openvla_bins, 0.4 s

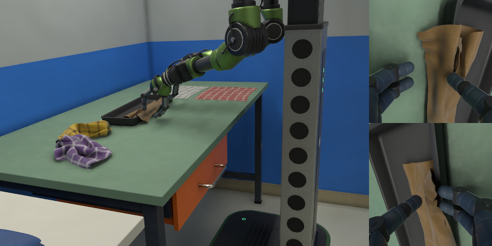R -99 -128 1692, -43 79 44, 82 55 -18, 22, tips 0 -20 146, 12 18 146, -12 19 147. L -138 -52 1485, -38 83 40, -87 -47 16, 43, tips 0 31 145, 12 -30 146, -12 -30 147. Base. Camera 1204, -5 -96 -28

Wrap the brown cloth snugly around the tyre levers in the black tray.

131 131 128 122 132 116 25 128 132 127 128 127 128 128 126 127 128 128 128 128 128 128 87 128 128 128 128 128 128 128 128 128 128 128 128
